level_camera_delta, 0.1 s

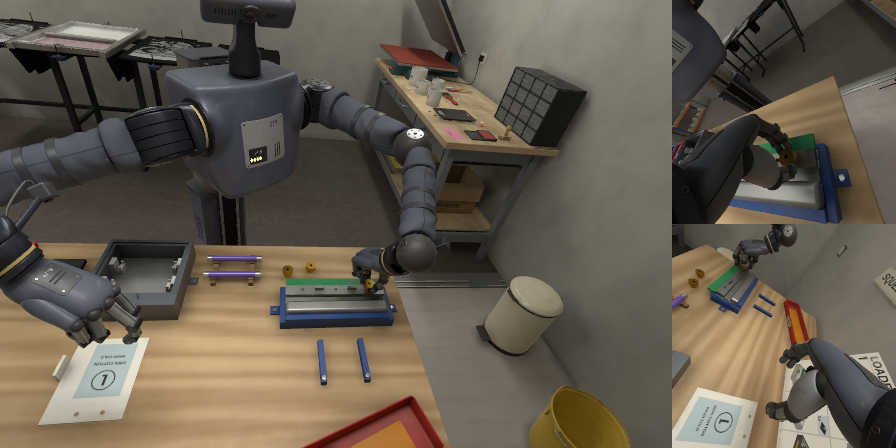R -281 470 295, 0 100 0, 100 0 -8, 62, tips 15 8 125, 24 86 125, 6 86 125, -10 40 66, -22 39 60. L 163 603 552, -1 100 -1, 50 -1 -87, 20, tips 16 -29 124, 23 -65 125, 6 -64 125, -10 -43 56, -22 -42 51. Base. Camera 670, 8 61 78, 99 -13 0

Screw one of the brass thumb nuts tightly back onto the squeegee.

R500500500500500500501t500500500i500500500m500500500r500500500l500500500 L500499501501544499485t499487497i499506499m500506498r500500500l500500500 B500500500
